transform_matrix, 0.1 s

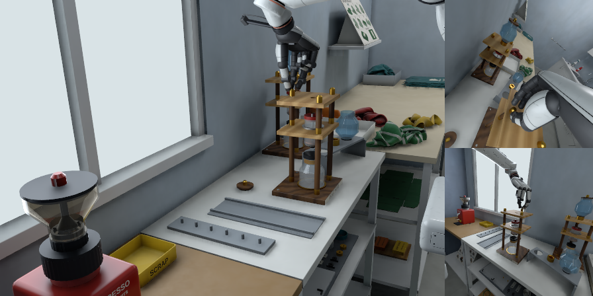R 627 -167 358, 0 0 -100, -20 -98 0, 16, tips 22 46 177, 35 82 178, 9 85 178, -14 60 80, -31 59 73. Base. Camera 121 1099 593, 50 -81 -31, -86 -51 -5
matrix: 0.980 -0.199 0.001 0.627 -0.199 -0.980 -0.004 -0.167 0.001 0.004 -1.000 0.358; gripper: 0.016; thumb: 0.022 0.046 0.177; index: 0.035 0.082 0.178; middle: 0.009 0.085 0.178; ring: -0.014 0.060 0.080; little: -0.031 0.059 0.073
base: 0.000 0.000 0.000

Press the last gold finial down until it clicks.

matrix: 0.980 -0.200 -0.002 0.627 -0.200 -0.980 -0.004 -0.167 -0.001 0.005 -1.000 0.357; gripper: 0.023; thumb: 0.022 0.045 0.177; index: 0.034 0.088 0.178; middle: 0.009 0.089 0.178; ring: -0.014 0.058 0.089; little: -0.030 0.057 0.081
